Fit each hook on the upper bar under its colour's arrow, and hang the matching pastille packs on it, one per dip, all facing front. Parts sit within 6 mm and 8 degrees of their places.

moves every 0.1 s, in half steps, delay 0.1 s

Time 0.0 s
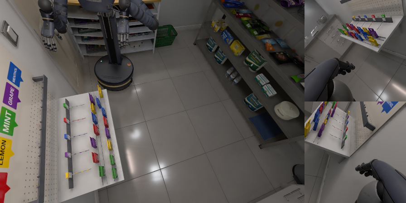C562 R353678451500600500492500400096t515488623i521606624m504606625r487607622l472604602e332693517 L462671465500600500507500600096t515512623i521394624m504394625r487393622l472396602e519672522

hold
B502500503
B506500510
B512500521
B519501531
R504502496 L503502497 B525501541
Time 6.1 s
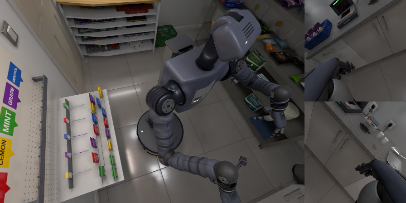C562 R596678231500600500554500416096t515488623i521606624m504606625r487607622l472604602e539693271 L675671307500600500446500584096t515512623i521394624m504394625r487393622l472396602e685672387

B509500499
hold
B500500495
B500499488
B501499481
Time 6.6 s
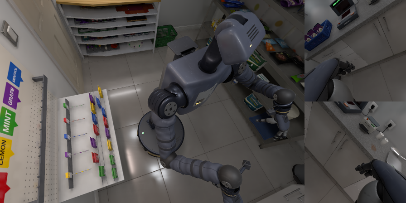C562 R594677229500600500552500415096t515488623i521606624m504606625r487607622l472604602e539693269 L675671304500600500447500585096t515512623i521394624m504394625r487393622l472396602e687672384

B501499476
B501499471
R497500500 B502499466
B502499461
L499500499 B502499456
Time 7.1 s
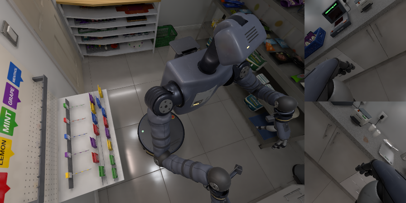C562 R578677225500600500542500409096t515488623i521606624m504606625r487607622l472604602e529693271 L668671290500600500458500591096t515512623i521394624m504394625r487393622l472396602e689672369

B502499450
B502499445
L499498499 B502499441
B502499437
R497500500 B503499432
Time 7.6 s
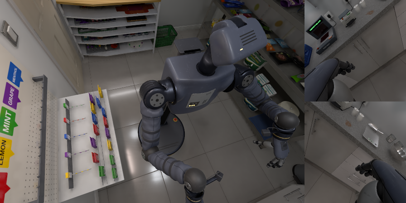C562 R552678223500600500524500403096t515488623i521606624m504606625r487607622l472604602e512693279 L652671269500600500476500597096t515512623i521394624m504394625r487393622l472396602e689672341

L497500500 B503499429
B503499426
B502499423
B503499419
B503499417
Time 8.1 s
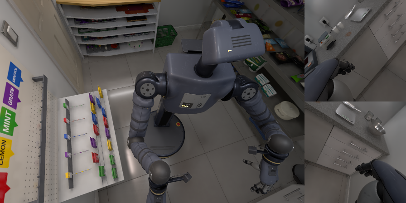C562 R511677230500600500492500400096t515488623i521606624m504606625r487607622l472604602e491693294 L620671244500600500508500600096t515512623i521394624m504394625r487393622l472396602e679672304

B503499416
B503499415
L500500500 B503499413
B503499413
B502499413
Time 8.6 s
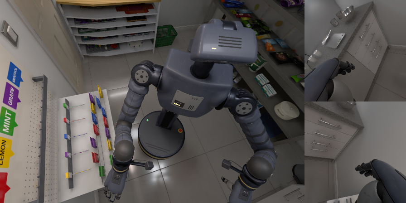C562 R476678248500600500464500407096t515488623i521606624m504606625r487607622l472604602e475693318 L585671230500600500536500593096t515512623i521394624m504394625r487393622l472396602e655672268

B503498414
B503498415
B503498416
B502498418
B502498420
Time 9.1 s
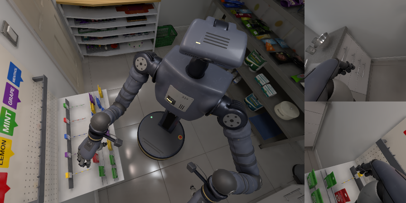C562 R446678279500600500437500423096t515488623i521606624m504606625r487607622l472604602e467693345 L543671227500600500563500578096t515512623i521394624m504394625r487393622l472396602e623672241

B502498423
B502498425
B502498429
B502498433
B501498437
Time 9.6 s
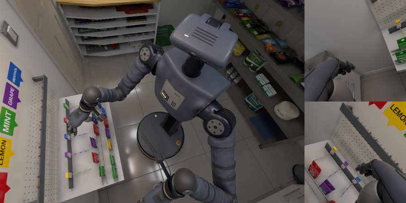C562 R428678314500600500417500445096t515488623i521606624m504606625r487607622l472604602e466693370 L505671236500600500583500556096t515512623i521394624m504394625r487393622l472396602e588672227

B501498441
L503498500 B501498445
B501498450
B500498456
R501498499 B500498461
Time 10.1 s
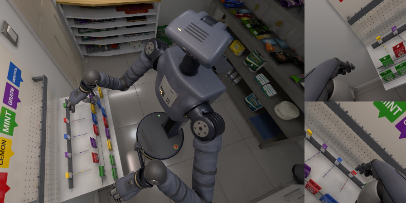C562 R422678337500600500409500460096t515488623i521606624m504606625r487607622l472604602e471693387 L486671247500600500591500541096t515512623i521394624m504394625r487393622l472396602e563672224

L503500500 B500498466
R501500499 B500498472
B500497478
L501500499 B500497484
R500498497 L503500497 B500497491
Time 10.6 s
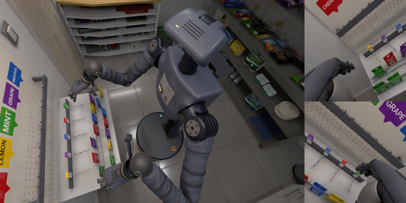C562 R421678350500600500405500469096t515488623i521606624m504606625r487607622l472604602e474693395 L476671254500600500595500532096t515512623i521394624m504394625r487393622l472396602e550672224

hold
hold
L500500500
hold
hold
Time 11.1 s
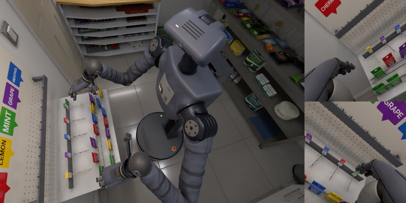C562 R421677350500600500405500469096t515488623i521606624m504606625r487607622l472604602e474693395 L476671254500600500595500531096t515512623i521394624m504394625r487393622l472396602e550672223

B500500500
Rr500497501
Ri501500500m501500500r500476499l501488505
Ri502500500m502500500r501442481l505457504
Ri502500500r502441455l507438480
Rr503464451l505452456
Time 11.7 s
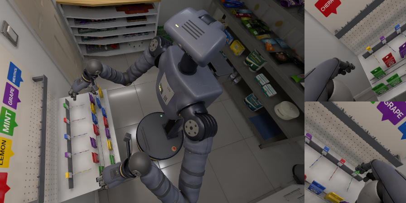C562 R421677350500600500405500469096t515488623i523605624m505606625r488560612l475573609e474693395 L476671254500600500595500531096t515512623i521394624m504394625r487393622l472396602e550672223

Rl503480459
hold
Rr500500497l500501492
Rr500500498
Rr500500498 Lr500504501
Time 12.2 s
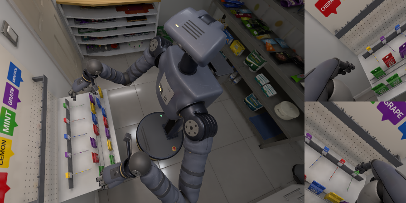C562 R421677350500600500405500469096t515488623i523606624m506606625r490539570l479539561e474693395 L476671254500600500595500531096t515512623i521394624m504394625r487393622l472396602e550672223

Rr500500498 Li501500500m501500500r500524499l501512505
Rr500500498 Li502500500m502500500r501558481l504543504
Li502500500r502558455l507562480
Rr500501499 Lr502536451l505548456
Rr500501499 Lr501510469l502520458
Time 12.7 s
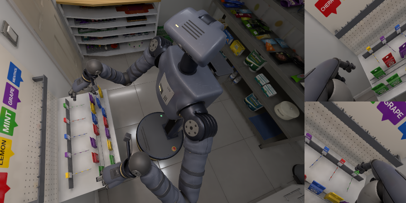C562 R421677350500600500405500469096t515488623i523606624m506606625r490539567l478539560e474693395 L476671254500600500595500531096t515512623i523395624m506394625r489457589l478453595e550672223

Lr501501490l500501477
Lr501500498l501500495
Re496496510 Lr500499496l501499497
Re482486541
Re467472569 Lr500500498l500500498
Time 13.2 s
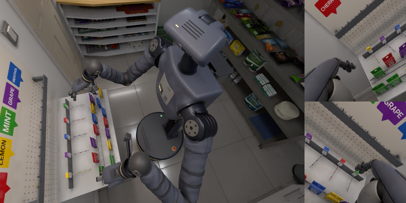C562 R421677350500600500405500469096t515488623i523606624m506606625r490540566l478539560e472691398 L476671254500600500595500531096t515512623i523394624m506394625r490460567l479461560e550672224

Re460462579 Lr500500499l500500499
Re462454578 Lr500500499
Re464448575
Re467442569
Re469438565
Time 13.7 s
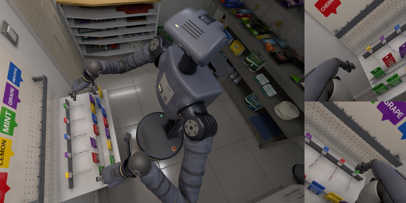C562 R421677350500600500405500469096t515488623i523606624m506606625r490540566l478539560e463679418 L476671254500600500595500531096t515512623i523394624m506394625r490460566l479461559e550672223

Re472434559
R500500503e474430554
Re477426551
Re484442535
R500500500
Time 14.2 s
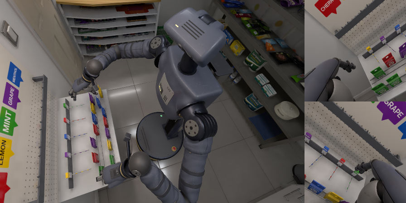C562 R421677350500600500405500469096t515488623i523606624m506606625r490540566l478539560e456661432 L476671254500600500595500531096t515512623i523394624m506394625r490460566l479461559e550672223

hold
hold
hold
R487512487492500497500t500502501i500496501m500498500 L482506507500498500500t500498501i500504501m500502500e486492497
R475528472484500496500t500510501i500486501m500489500 L460514514500496500500t500490501i500514501m500511500e472486494
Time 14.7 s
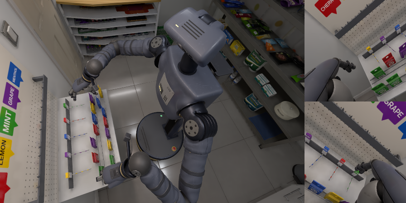C562 R420679348501600496405500469096t515489623i523602625m506605625r490540566l478539560e456661432 L473672255500600500595500532096t515511623i523398625m506395625r490460566l479461559e549671223

R460546455477500491500t500511501i500486501m500488500 L438528517504494501500t500489501i501514501m500512500e465484496
R449556443470500490500t500513501i501489500m500488500 L422540515510492504500t500487501i501511500m500512500e465504510
R445562436466500489500t500512500i501489500m500488500 L417550510513494510500t500488500i500511500m500512500e477528523
R445562436465500490500t500512500i500489500m500488500 L419556504518496516500t500488500i500511500m500512500e494542531
R446564435465502490500t500511500i500489500m500488500 L426564494523498520500t500489500i500511500m500512500e514552534
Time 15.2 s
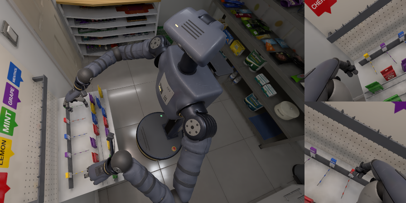C562 R406694332511594469405501469058t515509625i524581626m506584625r490540566l478539560e459670425 L453684258493599511593503537058t515491625i524419626m506416625r490460566l479461559e542674227

R446564435465502490500t500511500i500488500m500488500 L429568483525498523500t500489500i500512500m500512500
R445564433465500490500t500510500i500495500m500488500 L429568477528500523500t500490500i500505500m500512500
R444564435463500491500t500510500i500494500m501495500 L427566474530502521500t500490500i500506500m500505500
R445564436465502490500t500503500m501496500 L422564473531506517500t500497500m500504500
R448560442467502490500t500503500m500498500 L421560469531508514500t500497500
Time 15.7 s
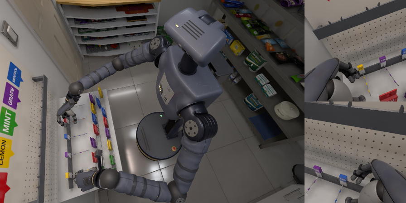C562 R394709315519580444405501469035t515522625i524571626m507572625r490540566l478539560e461679411 L434700254479591534593508536034t515478625i524429626m506428625r490460566l479461559e543684234

R458546452475502494500t500503499i500497499m500496499l500500499 L419556467533506510500t500497499i500503499m500503499r500500499
R470534465482502496500t500502500i500500499m500499500 L417554467534506509500t500498500i500500499m500501500
R484518482 L418550472533506504500
R494504494496500501500i500501500 L422546473530506501500i500499500
R499498501 L436536481524506501500
